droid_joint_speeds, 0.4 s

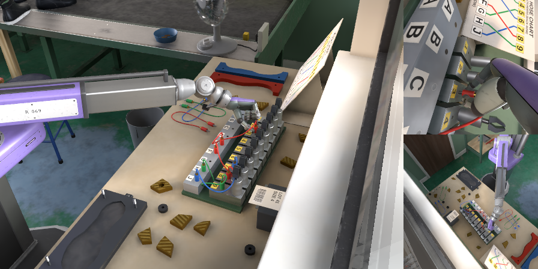R joints -39 84 264 -41 -35 -11, 802 494 72, 64 -39 -66, 54 84 3, 0, tips 16 37 121, 16 60 122, 7 32 71, -8 29 64, -18 31 57. Torso joints 590. Base. Camera 1142 -647 962, -34 71 -61, 92 40 -4

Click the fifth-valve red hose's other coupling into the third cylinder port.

[0.00, -0.01, 0.000, -0.01, 0.01, 0.01, 1.00, 0.000, 0.010, -0.005, 0.000, -0.008, -0.002, 0.000, 0.000, 0.000, 0.000, 0.000, 0.000, 0.000, 0.000, 0.000, 0.000, 0.000, 0.000, 0.000]
